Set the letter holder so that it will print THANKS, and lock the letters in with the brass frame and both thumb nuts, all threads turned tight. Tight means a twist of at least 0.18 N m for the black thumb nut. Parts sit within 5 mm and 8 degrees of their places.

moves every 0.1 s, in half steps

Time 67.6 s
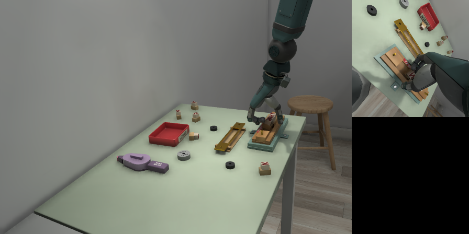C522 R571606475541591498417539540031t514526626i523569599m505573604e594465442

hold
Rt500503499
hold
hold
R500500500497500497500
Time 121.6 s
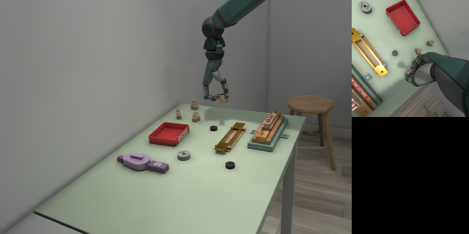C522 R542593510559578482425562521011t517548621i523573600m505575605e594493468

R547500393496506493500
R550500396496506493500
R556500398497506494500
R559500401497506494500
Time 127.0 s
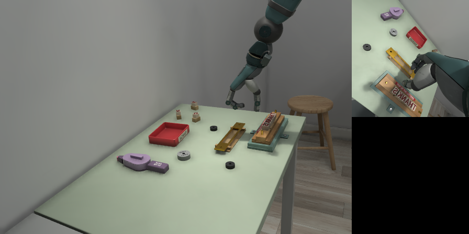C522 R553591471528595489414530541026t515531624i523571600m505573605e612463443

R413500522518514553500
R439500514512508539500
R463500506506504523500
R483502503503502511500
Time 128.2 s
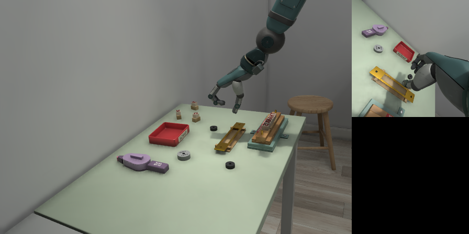C522 R538591475498600497413500549026t515531624i523572600m505573605e609465444

Rt499475502i499520523m500514513
Rt500464499i498529520m500521516
Rt501466497i499525510m499527514
hold
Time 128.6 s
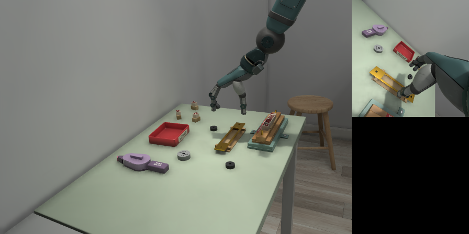C522 R538591475498600497413500549085t515498625i522601625m505595623e609465444

Ri500504500m500511503
Rt500497499m500504500
Ri500501500m500502500
hold
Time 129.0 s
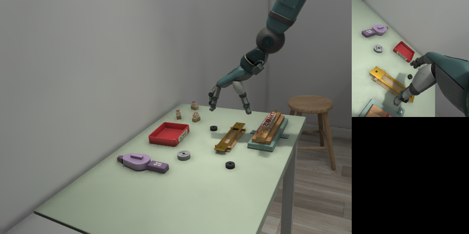C522 R538591475498600497413500549096t515488623i522604625m504606625e609465444

hold
hold
hold
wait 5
R501524499t500517501i499484501m500488500
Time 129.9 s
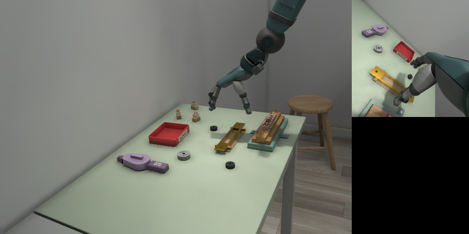C522 R538591475498600497413500549096t515488623i522606624m504606625e609465444

R501548499
R501562499t500515501i500487501m500488500
R500556500t500512500i500489500m500488500
R501534499t500507500i500489500m500488500
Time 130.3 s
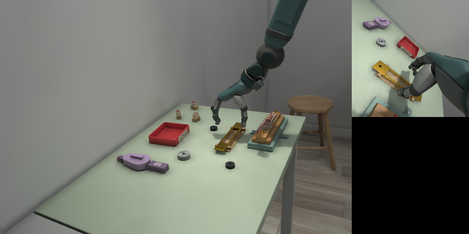C522 R538603475498600497413500549065t515508625i521586626m504589625e602471447

R500512500t500506500m500488500
Rt500504500m500495500
Rt500499500i501500500m500499500
Rt500506500i500495500m500499500
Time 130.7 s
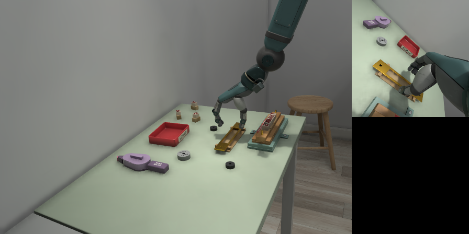C522 R538604475498600497413500549055t516511624i521580625m504582625e601472448

Rt500502500i500499500m500497500
Rt500507499i500495499
Rt499500500i500502500
hold
hold
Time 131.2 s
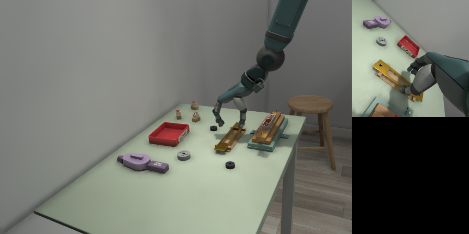C522 R538604475498600497413500549048t515515624i521578625m504579625e601472448

R501510501t500499500
R501520501
R500534500
R500540500
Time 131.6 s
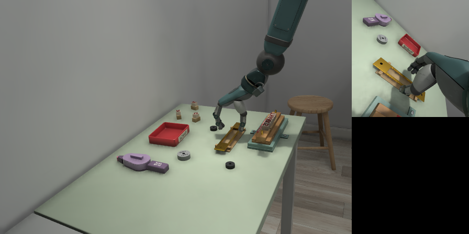C522 R538607475498600497413500549050t515515624i521579625m504579625e598475449

R501536499
R500526500
R500512500
hold
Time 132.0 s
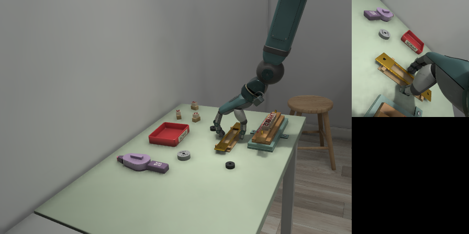C522 R538613475498600497413500549050t515515624i521579625m504579625e595479451

hold
Rt500505500i500495500m500495500
hold
Rt500505500i500495500m500495500
Rt500504500i500495500m500495500
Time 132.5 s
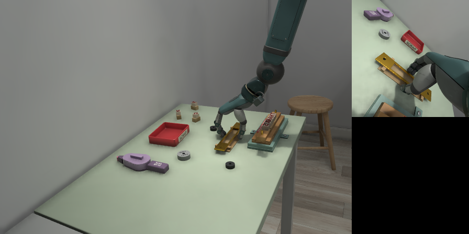C522 R538613475498600497413500549041t515519624i521575626m504574625e595479450

Rt500504500i500495500m500495500
Rt500504500i500495500m500495500
Rt500504500i500494500m500495500
Rt500504500i500494500m500494500
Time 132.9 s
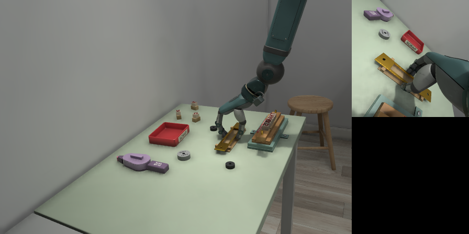C522 R538613475498600497413500549032t515523624i521569626m504569626e595479450

Rt500499500i500494500m500494500
Rt500506499i500497499m500499499
Rt501517496i500492497m500497498
Rt502527492i499487495m500495497
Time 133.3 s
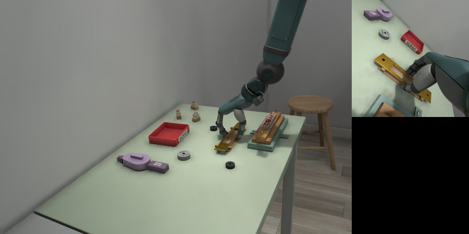C522 R538613475498600497413500549028t515523624i521566625m504567625e595479450

Rt503527492i499485495m500492497
R500500500t503526492i499483495m500490497
hold
hold
hold
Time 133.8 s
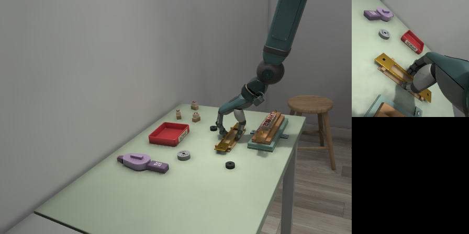C522 R538613475498600497413500549026t515525624i521566625m504566625e595479451

R500484500
R500464500
R500434494500498500500
R501418482500496500500
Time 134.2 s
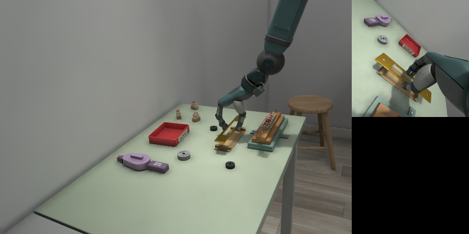C522 R538604474498600497412500548026t515525624i521566625m504566626e599474448

R503434450500490500500
R507464415499482499500
R510488388499476499500
R517496378500474500500
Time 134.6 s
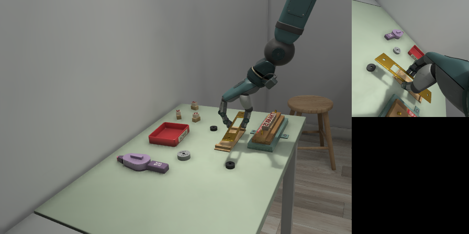C522 R540597456499600497407500536026t515525624i521566625m504566626e605466439

R526500375500472500500
R531500378500472500500
R534500386499474499500
R536500399499476499500
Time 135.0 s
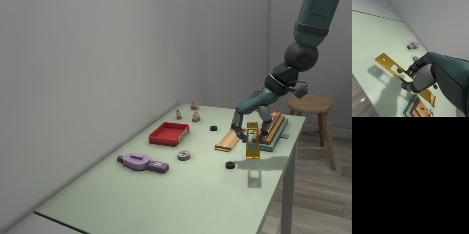C522 R547597433500600498402500518026t515525624i521566625m504566626e608462429

R530500426500482500500
R517500456500490500500
R507500479
R501500490
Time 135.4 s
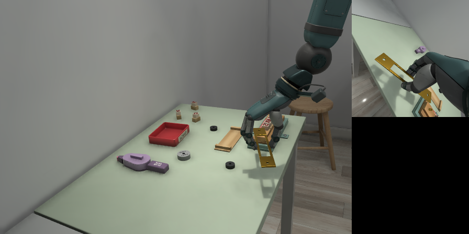C522 R550597425500600497401500511026t515525624i521566625m504566626e609461425

R500500494500500500500
hold
R500500500500500500500 B500500499
B498500491
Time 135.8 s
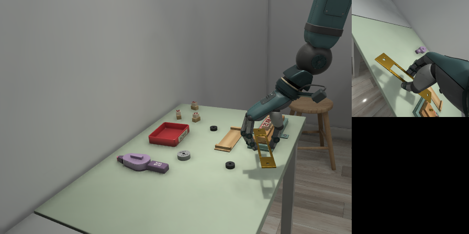C522 R550597425500600497401500511026t515525624i521566625m504566626e609461425

R500498500t501526491 B494500476
R501498501 B489500459
B485501444
R500500503 B482501434
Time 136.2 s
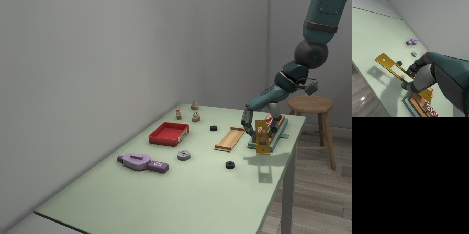C522 R554597443500600497403500524026t514525624i521566626m504567626e612461433

B480501429
B480501429
B482501432
R500498500 B485501441
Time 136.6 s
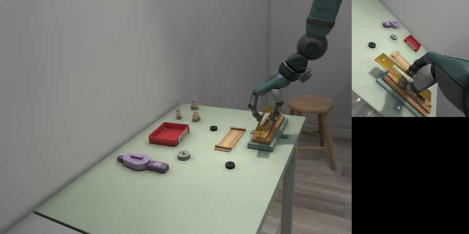C522 R565597469499600497410500543026t514525624i521566626m504567626e619461448

B488501456
B492500473
R501498499 B497500489
R500500497
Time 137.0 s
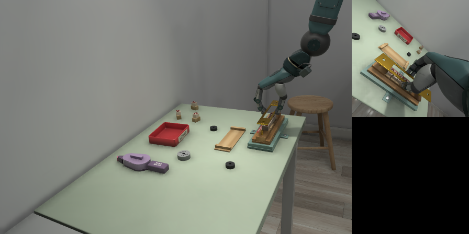C522 R570597478499600498413500549026t514525624i521566626m504567626e623461455

hold
hold
hold
hold
hold
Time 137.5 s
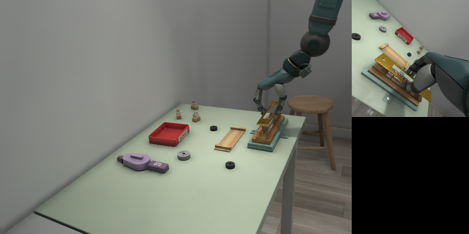C522 R569597478499600498413500549026t514525624i521566626m504567626e623461455

R499502501497500494500
R497506503494500489500
R493510504490500482500
R493512504487500476500t503525492m501490496
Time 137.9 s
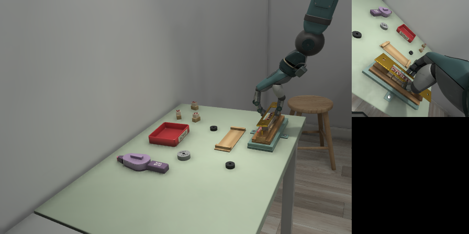C522 R569598478506600494413509549026t514525624i521566626m504567626e622462455

R492512506487500473500
R494512506487502476500
R496510504491502483500
R497508503
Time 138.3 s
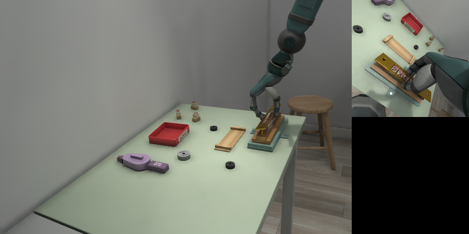C522 R568601478522596485417527548026t515525624i521566626m504566626e619464457

R500510500
R500510500
R501506499
R503502500
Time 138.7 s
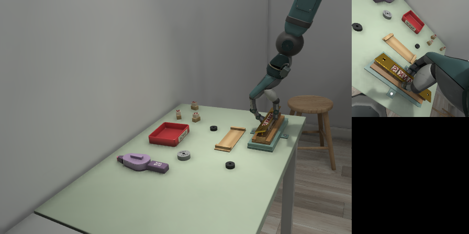C522 R568603478523596485417528548026t515525624i521566626m504566626e617466458

R506500497
R506500497
R503500497501500501500
R501500499503500506500
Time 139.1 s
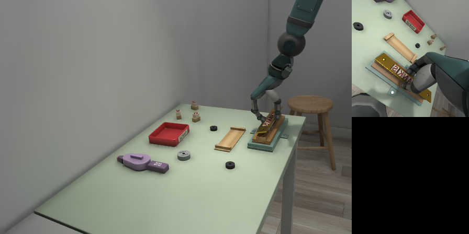C522 R569603478523596485417527548026t515525624i521566626m504566626e618465458

R503500497507500513500
R506498497512498522500
R506498497513498527500
R506498497513500527500
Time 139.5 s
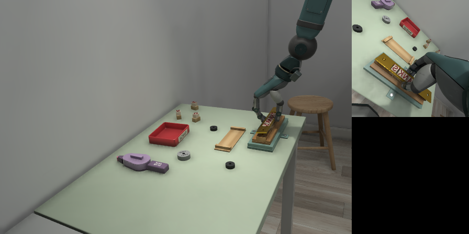C522 R569603478509599492414512549026t515525624i521566626m504566626e618465457

R504500498510500521500
R501502499507500513500
R500504500
R500506500
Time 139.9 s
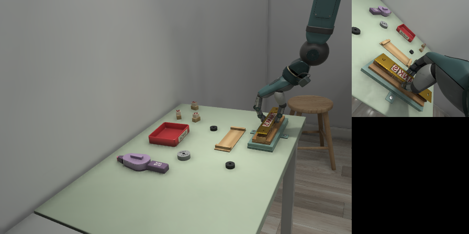C522 R569604478499600498413500549026t515525624i521566626m504566626e617466458

hold
hold
hold
R500504500
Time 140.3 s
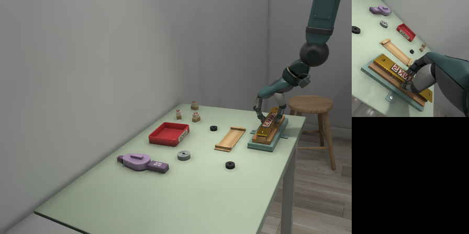C522 R569604478499600498413500549026t515525624i521566626m504566626e617466458

R500508500
R500510500
R500508500
R501506499
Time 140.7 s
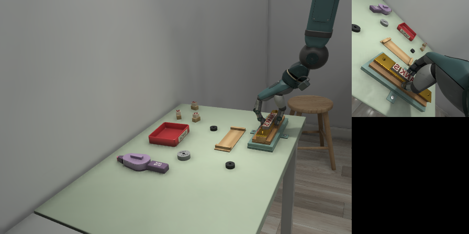C522 R569606478499600498413500549026t515525624i521566626m504566626e615468459

hold
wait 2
R500500500t501513497i500491498m500495498
Rt500499500i500499500m500499500
Rt500498500i500502500m500502500
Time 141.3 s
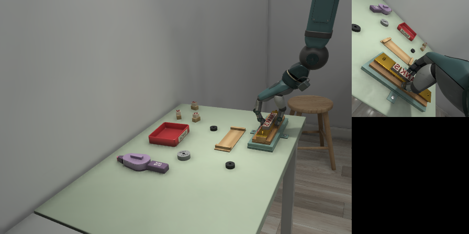C522 R569606478499600498413500549029t515523624i521567626m504567626e615468459

Rt500496500i500504500m500504500
Rt500492500i500510500m500510500
hold
Rt500497500m500505500
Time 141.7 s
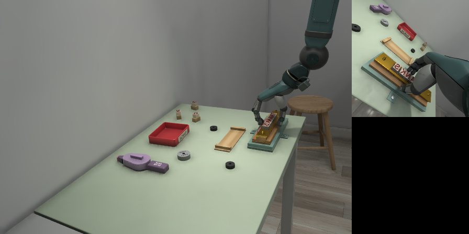C522 R569606478499600498413500549045t515516624i521576626m504576626e615468459

Ri500501499
hold
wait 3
R500486500t500503500i500499500m500498499
R494470503t500507499i500496500m500497499
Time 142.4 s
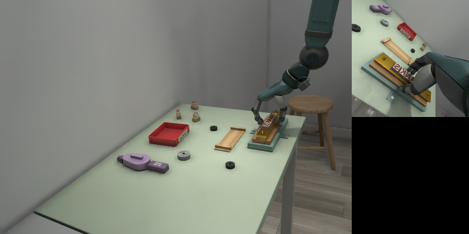C522 R569605478499600498413500549044t515518624i521576625m504576626e616467459

R473456510500498500500t500502500i500499501m500498500
R450450521t500499500m500501500
R421466533501496499500m500501500
R402486542501496499500
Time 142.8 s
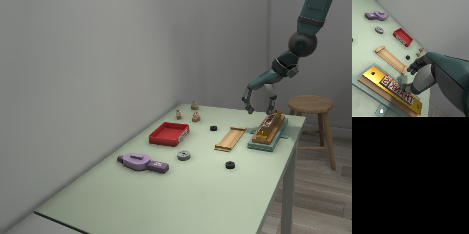C522 R560597482499600498412500548041t515519624i521575626m504575625e619464456

R392500546503496500500
R389500546503496500500
R395500543503496500500
R403500540503496500500
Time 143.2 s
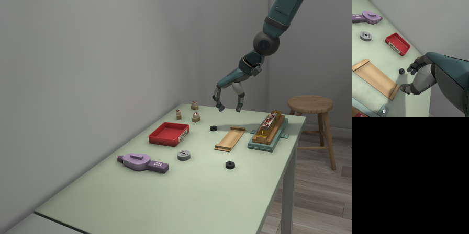C522 R537597491500600499411501545041t515519624i521575626m504575625e610472460

R430506530
R458512518501498501500
R482526507
R493536502
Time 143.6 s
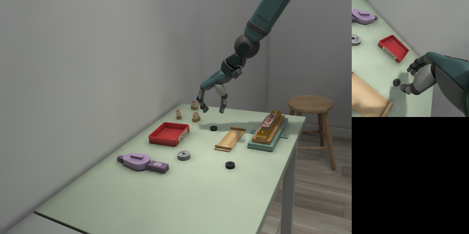C522 R527599496501600500410501543041t515519624i521575626m504575625e604478463

R500532500
R500520500
R503510500
R500504500
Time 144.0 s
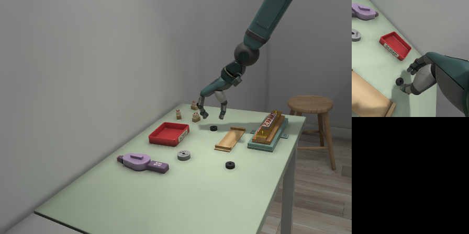C522 R527604496500600500410500543041t515519624i521575626m504575625e602481464

hold
hold
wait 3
R500510500
R499522499
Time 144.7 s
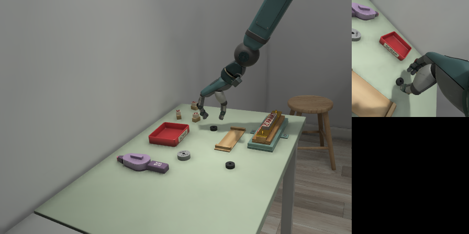C522 R527605496500600500410500543041t515519624i521575626m504575625e601482464

R497536500
R500544500
R500540500
R500528500
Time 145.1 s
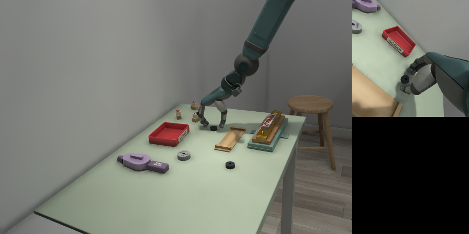C522 R526613496500600500410500543041t515519624i521575626m504575625e598487466

R500514500
R500504500
Ri500501499
hold
hold
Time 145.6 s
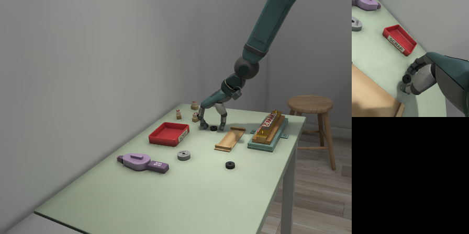C522 R526615496500600500410500543041t515519624i521575625m504575625e597488466

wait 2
Rt500504500i500496500m500496500
hold
Rm500496500
Rt500504500i500497500m500496500
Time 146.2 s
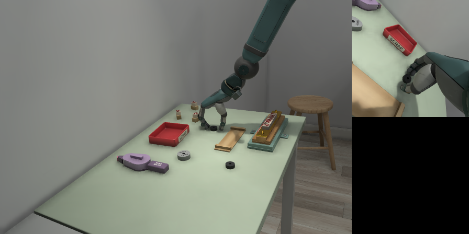C522 R526615496500600500410500543036t515520624i521572625m504571625e597488466

Rt500504500i500497500m500496500
Rt500499500i500497500m500496500
Rt500499500i500497500m500496500
Ri500497500m500496500
